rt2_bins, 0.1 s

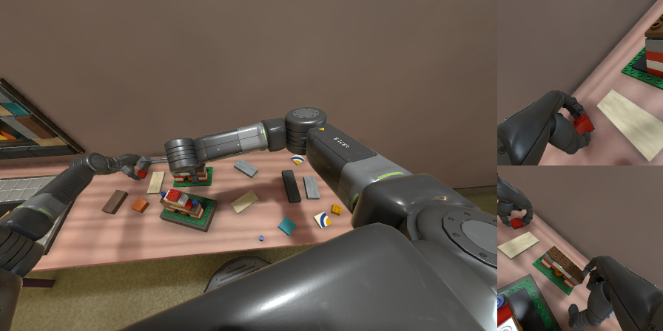R 459 34 130, -8 2 -100, 98 -17 -8, 39, tips 15 10 115, 15 84 117, 6 43 74, -10 42 65, -21 40 59. L 623 267 15, 0 0 -100, -87 50 0, 28, tips 15 -23 124, 24 -66 126, 7 -65 125, -10 -40 60, -22 -40 55. Base. Head -20 54. Camera 62 -24 663, 55 -20 -81, -34 -94 0

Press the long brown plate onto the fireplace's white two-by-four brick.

0 128 128 128 128 128 128 151 128 128 128 128 128 128 128 128 128 128 127 128 128 128 128 126 129 128 127 128 118 220 128 128 128 127 129 127 128 128 128 128 128 128 128 128 128 128 128 128 128 128
